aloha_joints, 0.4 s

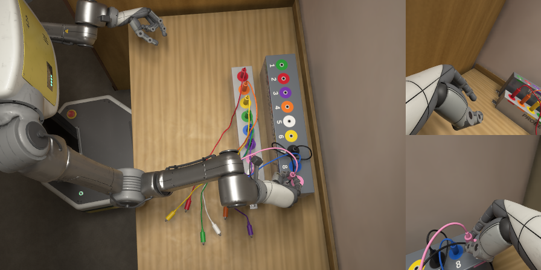R joints 22 14 11 101 11 -72 55, 718 -385 230, 45 45 -77, 72 -69 2, 1, tips 16 38 134, 17 62 136, 7 48 68, -11 46 60. L joints -31 12 -28 132 -21 -35 90, 415 155 160, 54 -67 -51, -77 -63 0, 12, tips 15 -30 134, 17 -71 135, 7 -47 80, -11 -44 71. Torso joints 855. Base. Camera 443 -519 1460, 4 24 -97, 98 -18 -1
[-0.545, 0.211, -0.495, 2.308, -0.361, -0.612, 1.579, 0.12, 0.015, -0.030, 0.134, 0.017, -0.071, 0.135, 0.007, -0.047, 0.080, -0.011, -0.044, 0.071, 0.386, 0.249, 0.192, 1.766, 0.184, -1.249, 0.955, 0.01, 0.016, 0.038, 0.134, 0.017, 0.062, 0.136, 0.007, 0.048, 0.068, -0.011, 0.046, 0.060, 0.855, 0.000, 0.000, 0.000]

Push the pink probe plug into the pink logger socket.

[-0.546, 0.211, -0.496, 2.309, -0.361, -0.611, 1.579, 0.12, 0.015, -0.031, 0.134, 0.017, -0.071, 0.135, 0.007, -0.047, 0.079, -0.011, -0.044, 0.072, 0.405, 0.234, 0.241, 1.625, 0.226, -1.091, 0.965, 0.00, 0.020, 0.072, 0.118, 0.024, 0.028, 0.118, 0.007, 0.048, 0.068, -0.011, 0.047, 0.060, 0.855, 0.000, 0.000, 0.000]
